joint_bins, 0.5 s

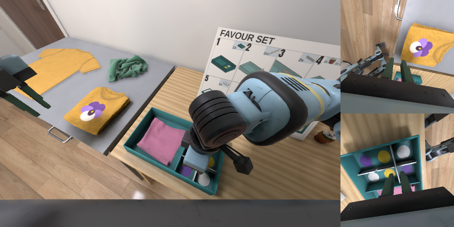R joints 116 27 -86 134 86 -94 42, 331 -72 56, 0 1 -100, -90 44 0, 18. L joints 122 73 -70 113 107 -104 -71, 428 357 171, -7 -15 -99, 90 -43 0, 20. Torso joints 320. Base. Head 0 53. Camera 215 0 431, 60 0 -80, 0 -100 0

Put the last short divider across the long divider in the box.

133 186 147 137 146 121 118 83 128 128 128 128 128 128 128 46 128 128 128 128 128 128
